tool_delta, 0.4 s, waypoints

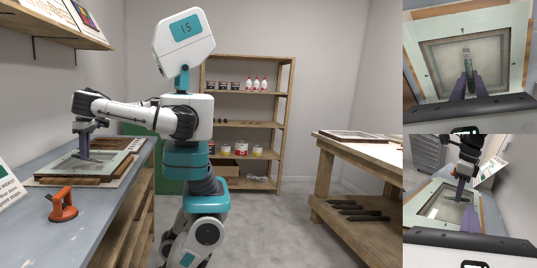R -566 280 1168, -5 41 -91, -97 -22 -4, 0. L -517 350 1046, -4 100 0, 5 0 -100, 22. Base. Camera 412, 1 21 98, 100 -4 0

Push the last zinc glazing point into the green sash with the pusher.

R500500500 L505500501500500499478 B500499499
